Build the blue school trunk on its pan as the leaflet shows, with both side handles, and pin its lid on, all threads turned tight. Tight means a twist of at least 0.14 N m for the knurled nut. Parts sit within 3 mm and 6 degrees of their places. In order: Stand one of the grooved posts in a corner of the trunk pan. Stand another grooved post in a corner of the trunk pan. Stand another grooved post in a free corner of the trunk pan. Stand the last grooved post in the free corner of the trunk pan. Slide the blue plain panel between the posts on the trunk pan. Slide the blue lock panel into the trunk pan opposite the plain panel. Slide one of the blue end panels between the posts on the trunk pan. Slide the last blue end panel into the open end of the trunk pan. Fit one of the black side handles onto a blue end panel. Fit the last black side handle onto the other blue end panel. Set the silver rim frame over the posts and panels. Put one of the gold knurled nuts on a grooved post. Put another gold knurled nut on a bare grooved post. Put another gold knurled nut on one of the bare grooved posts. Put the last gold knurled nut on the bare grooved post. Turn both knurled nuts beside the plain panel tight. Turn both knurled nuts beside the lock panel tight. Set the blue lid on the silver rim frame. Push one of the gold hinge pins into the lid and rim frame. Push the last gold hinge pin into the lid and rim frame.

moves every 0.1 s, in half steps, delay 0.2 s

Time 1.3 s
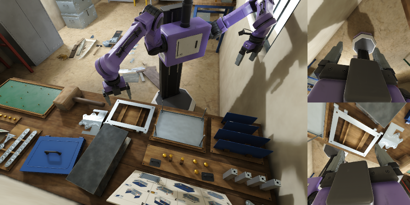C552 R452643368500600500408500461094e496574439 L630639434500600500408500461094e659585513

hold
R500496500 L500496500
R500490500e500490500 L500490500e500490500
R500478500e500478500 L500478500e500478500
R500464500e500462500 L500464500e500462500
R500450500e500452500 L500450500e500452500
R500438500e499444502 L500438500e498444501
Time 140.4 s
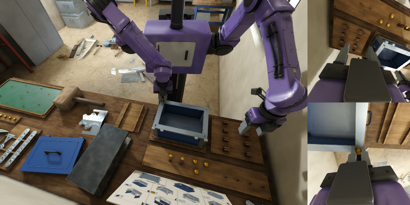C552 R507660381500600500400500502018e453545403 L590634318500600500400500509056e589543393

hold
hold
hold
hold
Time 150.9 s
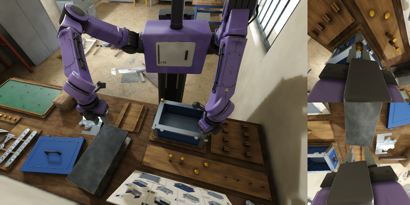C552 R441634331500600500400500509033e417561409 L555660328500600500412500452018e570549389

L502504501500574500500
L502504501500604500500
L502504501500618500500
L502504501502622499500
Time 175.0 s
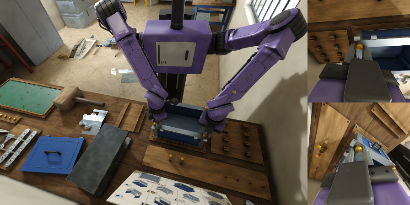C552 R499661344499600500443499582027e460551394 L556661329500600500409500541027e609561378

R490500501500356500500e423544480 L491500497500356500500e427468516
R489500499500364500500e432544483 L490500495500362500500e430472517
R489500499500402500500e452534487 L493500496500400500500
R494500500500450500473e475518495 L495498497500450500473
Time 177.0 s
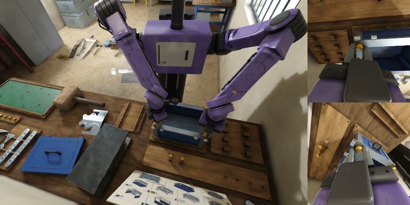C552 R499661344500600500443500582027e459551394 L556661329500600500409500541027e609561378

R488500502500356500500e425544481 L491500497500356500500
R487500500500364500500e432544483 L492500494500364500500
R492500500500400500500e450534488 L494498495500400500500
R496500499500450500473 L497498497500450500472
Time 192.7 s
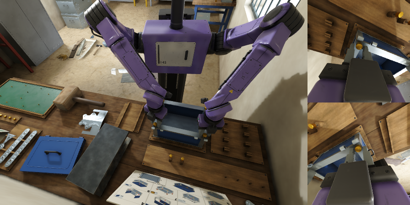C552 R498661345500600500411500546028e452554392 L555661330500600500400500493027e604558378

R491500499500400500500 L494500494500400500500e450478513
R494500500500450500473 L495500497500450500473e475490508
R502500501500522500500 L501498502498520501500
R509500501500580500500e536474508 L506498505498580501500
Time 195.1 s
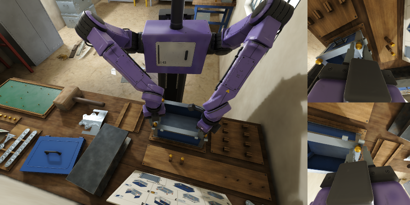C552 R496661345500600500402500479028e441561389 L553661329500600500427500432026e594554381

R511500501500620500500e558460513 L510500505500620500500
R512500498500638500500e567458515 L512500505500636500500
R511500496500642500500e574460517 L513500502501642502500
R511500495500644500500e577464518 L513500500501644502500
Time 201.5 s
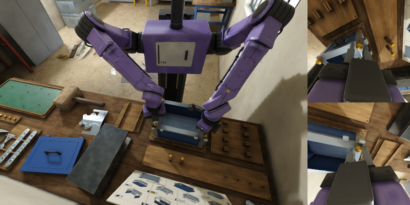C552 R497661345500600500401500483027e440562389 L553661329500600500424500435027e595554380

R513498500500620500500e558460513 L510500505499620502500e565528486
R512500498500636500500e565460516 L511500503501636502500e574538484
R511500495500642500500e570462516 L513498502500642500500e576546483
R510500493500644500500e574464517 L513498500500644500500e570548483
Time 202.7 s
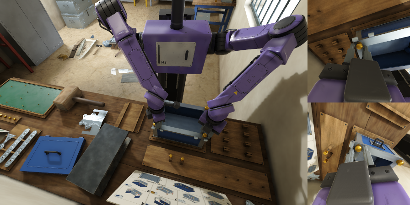C552 R499661343500600500465500594028e462551394 L557661329500600500422500562027e614566376

R490500507500358500500e421538482 L488500502500358500500e440458516
R489498505500356500500e426542483 L489500499500356500500e434458516
R490498501500356500500e428546482 L491498497500356500500e430460517
R487500500500364500500e435546484 L490498495500362500500e430466517
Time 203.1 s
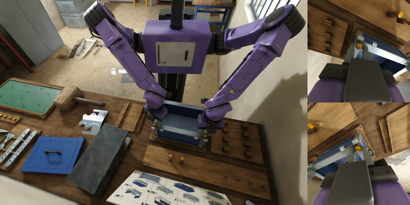C552 R498661345500600500411500546028e451555391 L555661330500600500400500494027e606560378

R491500499500400500500e455536489 L493498496500400500500
R496500499500452500473 L497500497500450500473
R502500501500522500500 L502500501500522500500
R509500501500580500500e536470508 L507500504500580500500
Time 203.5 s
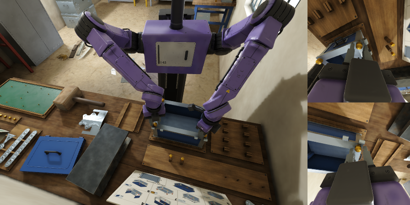C552 R496661345500600500402500479028e440562389 L553661329500600500427500432027e595554380

R511500501500620500500e556460512 L512500505500620500500
R512500498500636500500e567456515 L512500505500636500500
R511500496501642502500e574458517 L513500502501642502500
R511500495501644502500e577462518 L513500500501644502500
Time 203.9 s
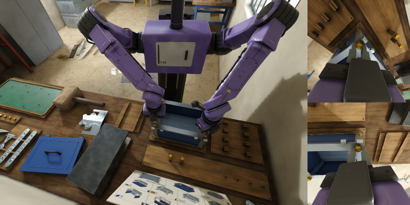C552 R497661345500600500400500509019e444559390 L554661329500600500410500457018e598555380

R510500493501644502500e579468518 L513500496501644502500
R508500491498638501500e575472519 L511500495500636500500
R504500493498600501500 L509500495500600500500
R503500495498558501500
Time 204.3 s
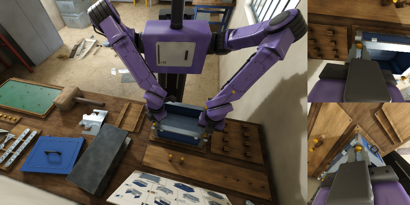C552 R499661344500600501444499583019e455553392 L556661329500600500410500543018e610562377

hold
hold
hold
hold
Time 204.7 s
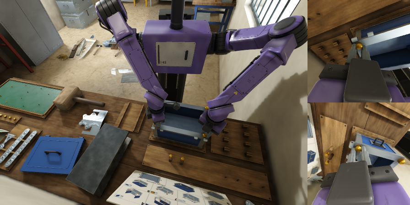C552 R499661343500600500475500597019e462551394 L557661329500600500429500570018e614567376

R499500502500462500510 L498500501500464500510
R497500505500426500509 L494500502500428500509e475476506
R494500506500396500500 L492500502500398500500
R491498505500384500500e435526484 L490498501500386500500
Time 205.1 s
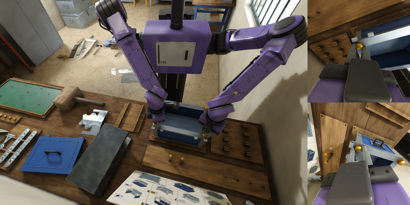C552 R499661343500600500472500596024e462551394 L557661329500600500427500568020e614567376

R491500505500382500500e432530483 L490498501500382500500
R492500502500380500500e432534483 L491498499500382500500
R494500500500380500500e438538483 L495500497500382500500
R493500498500386500500 L496500495500388500500
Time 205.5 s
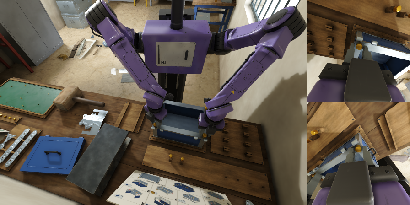C552 R498661344500600500418500557028e453554392 L555661329500600500400500508027e608561377

R495500497500418500500 L497500497500418500500
R496500499500460500473 L498500499500458500473
R500500500500520500500 L500498500500520500500e513506496
R504498501500570500500 L504500501500570500500
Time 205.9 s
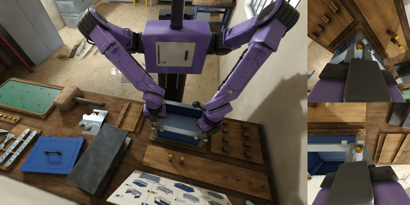C552 R497661344500600500400500504028e444560389 L554661329500600500411500454025e599556379

R506498500500606500500e548468513 L507500502500606500500
R506498498500620500500 L508500500500620500500
R506498498500626500500 L508500500500626500500e558542484
R505498496500620500500 L508500498500620500500e554542486
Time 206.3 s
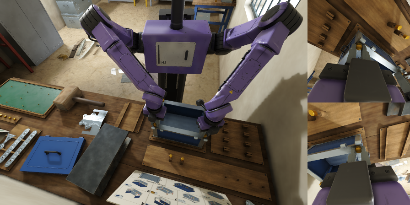C552 R497661344500600500408500538018e447557390 L555661329500600500401500487018e602558378

R503498497500588500500 L506498498500588500500
R502498499500544500510 L502498499500542500510
R501498502500482500500 L500498500500480500509
R497500503498430501500e464516490 L496500501500430500500e475478508
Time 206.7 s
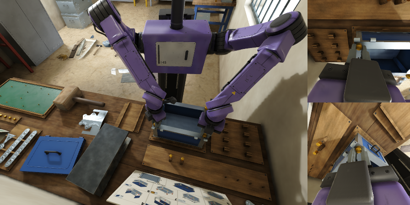C552 R498661343500600500445500584019e456552393 L556661329500600500411500546018e611564376

R495500504500394500500 L494500502500396500500
R492500502500380500500 L492500500500380500500
R492500502500376500500e438538483 L492500500500374500500e446462516
R494500502498380501500e441540485 L494500500498380501500e446466516
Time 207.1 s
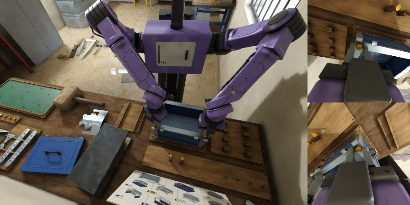C552 R498661344500600500420500560028e453554392 L555661329500600500401500512027e608562377

R496500501498412501500 L498500499498412501500
R498500501500456500472 L499498498500456500473
R500500500500520500500 L502498499500518500500
R504500499500570500500 L504500501500570500500
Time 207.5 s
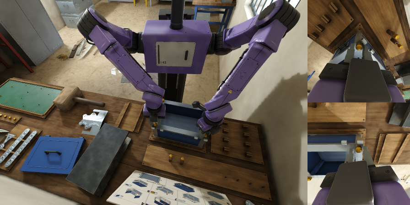C552 R497661344500600500400500504023e443560389 L554661329500600500411500454027e600556379

R506500498501606502500e550468512 L507500502500606500500e552530486
R506500498501620502500 L506500500500620500500
R505500496500626500500 L508500500500626500500
R505500496500620500500 L506500498500620500500e552542486
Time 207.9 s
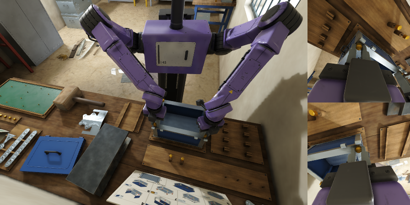C552 R498661344500600500408500538018e447557390 L555661329500600500401500487018e602558378

R503500497500588500500 L506500498500588500500
R501500498498544501510 L502500499500544500510
R500500500498482501509e489504497 L500500500500482500509
R497500503500430500500 L496500501500430500500
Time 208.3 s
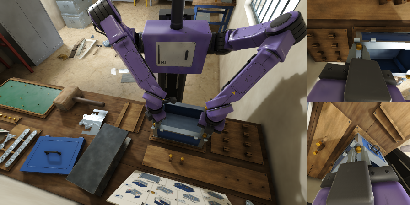C552 R498661344500600500442500582018e456552393 L556661329500600500409500542018e611564376

R495500504500394500500 L494500502500396500500e460466512
R495500504500378500500 L492498500500380500500
R494500502500374500500e436538482 L494498500500374500500
R494498502500380500500 L493498498500380500500
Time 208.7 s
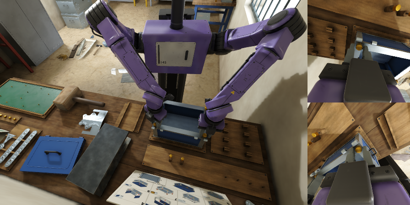C552 R498661344500600500420500560027e453554392 L555661329500600500401500512027e608562377

R494500500500414500500 L498500499500412500500
R496500499500458500473 L498500499500456500473
R500500500500520500500e507496502 L502500499500518500500e516508497
R504500499501570502500 L504500501500570500500
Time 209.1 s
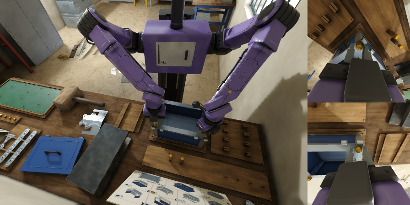C552 R497661344500600500400500504019e444559389 L554661329500600500411501454027e599556379

R506500498501604502500e550470512 L507500502501606502500
R506500498501620502500 L507498502501622502500
R505500496500626500500 L506500500500626500500e559542486
R505500496498622501500 L508500498498620501500
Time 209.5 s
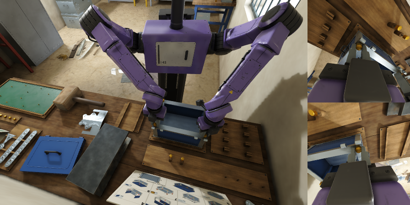C552 R497661344500600500405500530018e447558390 L555661329500600500402500478019e603558378

R503500497498590501500 L506500498498588501500
R501500498498546501510 L502500499500544500510
R500500500500482500509e484506496 L500500500500484500508
R497500503500430500500 L496500501500432500500
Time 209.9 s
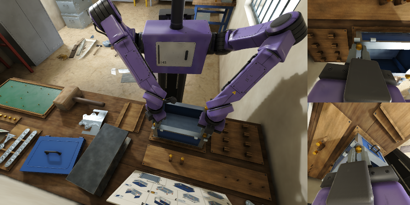C552 R498661344500600500445500584019e456552393 L556661329500600500411500545018e611564376

R495500504500396500500 L494500502500396500500e459466510
R493500504500380500500 L492500500500380500500
R495500504500376500500e436538482 L492498500500374500500
R494500502500380500500 L495498497500380500500
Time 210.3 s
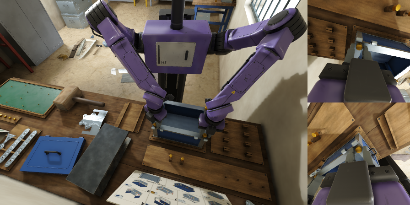C552 R498661344500600500420500560027e453554392 L555661329500600500401500512026e608562377

R496500499500412500500 L498498499500412500500
R496500499500454500473 L498500499500454500474
R500500500500504500500 L500500500500504500500e508504498
R502498499500542500500 L504500501500542500500e527516492
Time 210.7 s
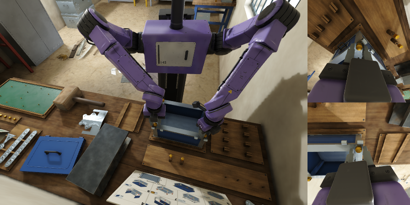C552 R497661344500600500400500504027e443560389 L554661329500600500411500454026e599556379

R504498499500566500500 L504500501500566500500
R504498499500572500500 L505500503500572500500
R504498499500556500500e525484507 L503500503500556500500
hold
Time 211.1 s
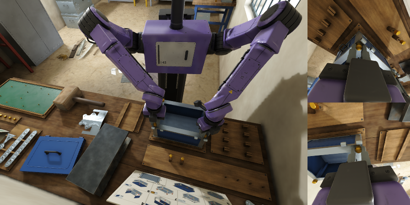C552 R497661344500600500403500523019e445559390 L555661328500600500404500472018e601557379

L502500501
hold
hold
hold
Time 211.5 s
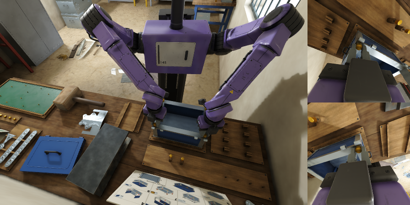C552 R498661344500600500409500541019e448557390 L555661329500600500400500491018e604559378

hold
hold
R502496501
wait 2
R504496501500528500500 L502500499500528500500
R504496501500550500500 L504500501500550500500
R504496499500550500500 L504500501500550500500
hold
R502498499500514500500 L502500499500514500500
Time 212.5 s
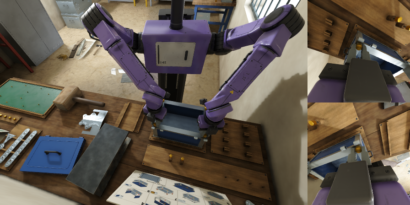C552 R498661344500600500414500551019e450556391 L555661329500600500400500501018e606560378

L500500500e507506496
Re498500499
hold
hold
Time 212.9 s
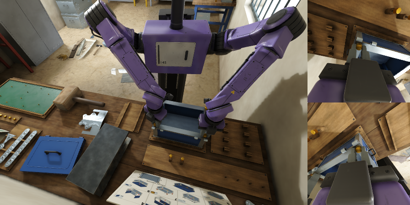C552 R498661344500600500422500562018e452554391 L555661329500600500401500515018e607561377

hold
R499498502500462500510 L498500501500462500510
R497498503500424500509e462522491 L496500501500424500509
R495498504500394500500 L494500500500394500500
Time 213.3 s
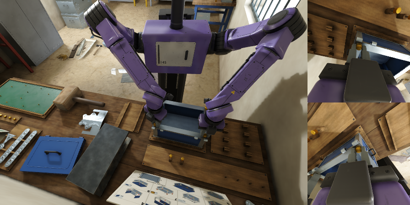C552 R498661344500600500422500562018e452555391 L555661329500600500401500515018e608562377

R492500502500388500500e443538486 L493498498500388500500e450470513
R494500500500416500500 L495498497500416500500
R498500499500458500473 L498498499500458500473
R502500499500520500500 L502500501500520500500
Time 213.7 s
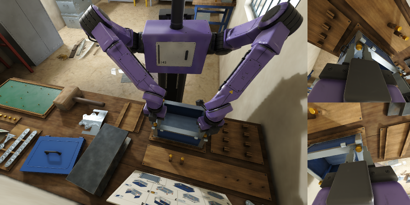C552 R498661344500600500402500521027e445558390 L555661329500600500405500469027e602557379

R506500498498570501500e532476509 L504500501500570500500
R508500498498606501500 L507500502500606500500
R508500498500622500500 L507500502500620500500e558538484
R507500496500626500500 L508500500500626500500
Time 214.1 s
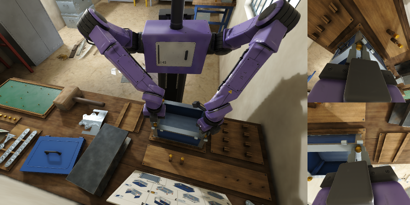C552 R497661344500600500401500515018e444559389 L555661329500600500407500464018e601557379

R505498496500620500500e560470517 L508500498500620500500
R503498497500588500500 L505500496500588500500
L504500499500550500500
R499498498500522500500 L502500499500522500500
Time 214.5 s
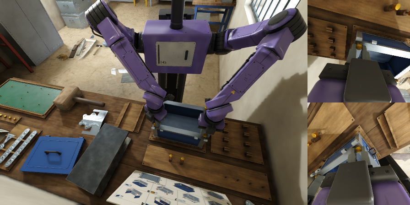C552 R498661344500600500432500573018e454553392 L556661329500600500404500529018e609563377

hold
hold
hold
R500498500498502501510 L500500500500500500510
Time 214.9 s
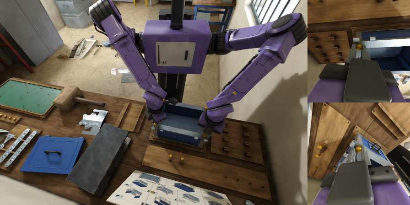C552 R498661343500600500449500586018e457552393 L556661328500600500413500549018e612565376

R500498500500500500509 L500500500500500500509
hold
R501500502500500500500
R500492500 L500492500
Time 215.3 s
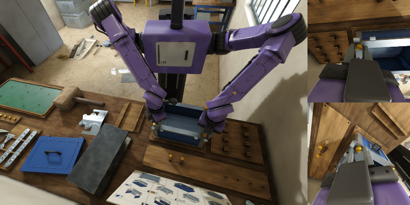C552 R498660343500600500450500586028e457552393 L556661328500600500413500549027e612565376

R500478500 L500478500
R502462506500482500500 L506464519500490500500
R505450517500450500500e464490519 L513458550500470500500e521462542
R509450537500418500500e448494520 L522458585500454500500e532450563
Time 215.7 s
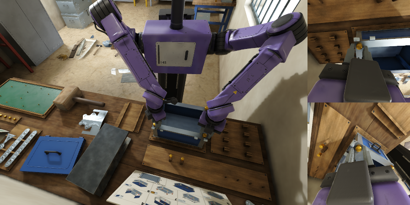C552 R498659343500600500449500586027e457552394 L556659328500600500413500549027e612565376

R514458559500400500500e441498520 L527458609500450500500e539444580
R518472578500392500500e444498521 L531462622500452500500e542446590
R523484595500390500500e450500520 L533468630502454499500e542450596
R526496607500390500500e455504516 L533488628502452499500e534458590
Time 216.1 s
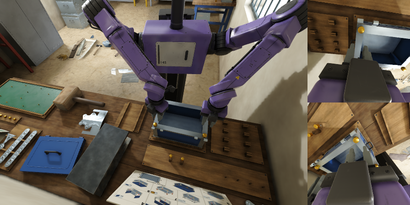C552 R500652349500600500418500558027e450550397 L559652341500600499404500529027e616558385

R528504613501390502500e461508510 L531516620502444499500e517464576
R525510609501390502500e466514500 L525530595502450499500
R523514602500390500500e470518492 L516526560502466499500
R519514584502390499500e472524483
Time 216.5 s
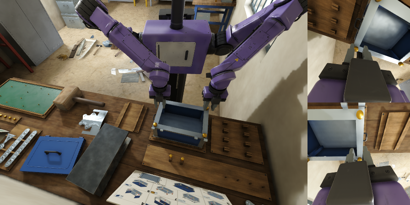C552 R504651366500600500400500500027e442550400 L564651361500600499400500502027e622550399

R515512564502390499500e475532478 L503504510502494499500
R511510543502408499500e478532477
R505506524502442499500
R501502510500472500500 L500500500
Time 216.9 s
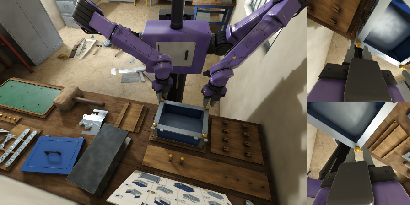C552 R507653379500600500418500443027e438554398 L565653366500600500400500491027e622548403

R501500504
hold
hold
hold
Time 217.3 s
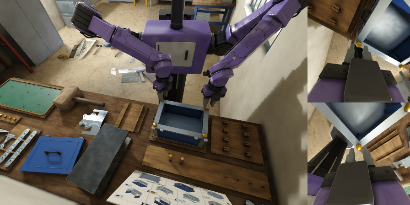C552 R507653381500600500430500429027e436556396 L565653366500600500400500491027e622548403

hold
hold
R498502499
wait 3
R500514500 L500514500
R500528500 L499528498
R500540500 L499540498
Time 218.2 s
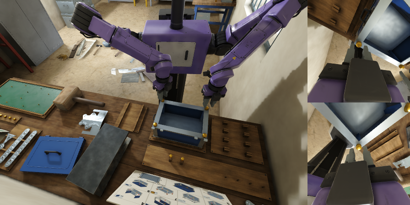C552 R507654381500600500430500429027e436556396 L566653366500600500400500491027e622548403

R500540500 L499540498
R500530500 L500532500
R500518500500508500473 L501520502500506500473
R501510502500546500500e516488504 L501510502500544500500e521522485
